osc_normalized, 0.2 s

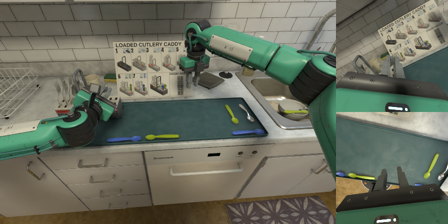R 719 -142 1088, 0 0 -100, 37 -93 0, 26. L 629 191 1131, 99 -9 -9, -12 -79 -60, 9. Base. Head -3 41. Camera 140 -4 1445, 75 -4 -66, -6 -100 0

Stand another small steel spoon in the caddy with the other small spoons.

[0.017, -0.347, -0.107, 0.003, -0.001, -0.110, 0.53, 0.123, 0.160, 0.031, -0.280, 0.117, 0.143, 1.00, 0.000, 0.000, 0.000, 0.000, 0.000]
